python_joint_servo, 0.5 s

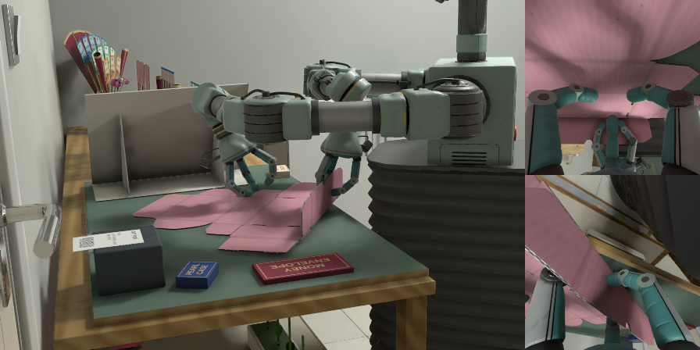R joints 94 -3 -88 121 -131 106 149, 311 113 45, 14 14 -98, -52 85 5, 29, tips 0 -30 145, -3 0 136, -29 17 147. L joints 89 20 -87 69 -124 140 -58, 494 117 47, -46 -1 -89, 47 -85 -23, 44, tips 0 30 132, 26 -15 133, -26 -15 132. Torso joints 187. Base. Camera -23 1551 439, 32 -92 -23, -95 -32 -4
right.servo_j([1.637, -0.047, -1.532, 2.108, -2.279, 1.848, 2.605])
right.gripper.move(0.029)
right.move_thumb(0.000, -0.030, 0.145)
right.move_index(-0.003, 0.000, 0.136)
right.move_middle(-0.029, 0.017, 0.147)
left.servo_j([1.560, 0.342, -1.519, 1.212, -2.157, 2.439, -1.021])
left.gripper.move(0.044)
left.move_thumb(0.000, 0.030, 0.132)
left.move_index(0.026, -0.015, 0.133)
left.move_middle(-0.026, -0.015, 0.132)
torso.move(0.187)
base.move(0.000, 0.000, 0.000)

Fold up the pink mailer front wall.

right.servo_j([1.632, -0.047, -1.537, 2.100, -2.283, 1.847, 2.606])
right.gripper.move(0.039)
right.move_thumb(0.000, -0.043, 0.146)
right.move_index(0.000, 0.000, 0.132)
right.move_middle(-0.033, 0.019, 0.141)
left.servo_j([1.530, 0.336, -1.521, 1.211, -2.162, 2.409, -1.019])
left.move_thumb(0.000, 0.030, 0.133)
left.move_index(0.026, -0.015, 0.132)
